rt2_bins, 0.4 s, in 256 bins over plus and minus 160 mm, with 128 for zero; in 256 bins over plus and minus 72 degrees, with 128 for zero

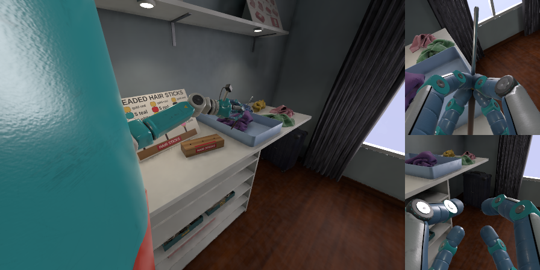R 320 -29 147, 85 53 -1, 38 -61 -70, 30, tips 0 -22 123, 22 0 123, 0 21 123, -22 0 123. L 566 467 226, 96 -21 -19, -10 -89 44, 3, tips 0 6 123, 7 0 122, 0 -10 123, -11 0 122. Base. Head 58 28. Camera 124 77 407, 47 75 -47, 85 -53 0

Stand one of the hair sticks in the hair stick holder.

0 128 128 128 128 128 128 196 128 128 128 128 128 128 128 128 128 128 128 128 107 176 120 108 116 168 255 128 126 127 126 128 126 128 130 126 130 128 126 128 128 128 128 128
